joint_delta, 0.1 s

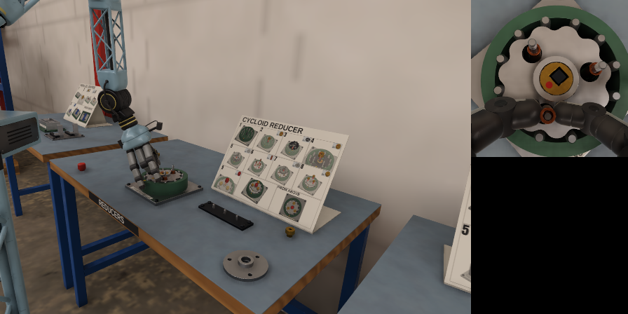R joints 35 40 4 135 71 -28 77, 426 -352 67, -2 -46 -89, -100 3 1, 8, tips 0 -19 158, 30 95 176, 0 13 160, -30 97 176. Torso joints 571. Camera -582 -553 432, 95 -8 -29, -7 -100 5

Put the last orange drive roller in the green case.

R504513504498480494520492t500505498i500500500m500491496r500500500
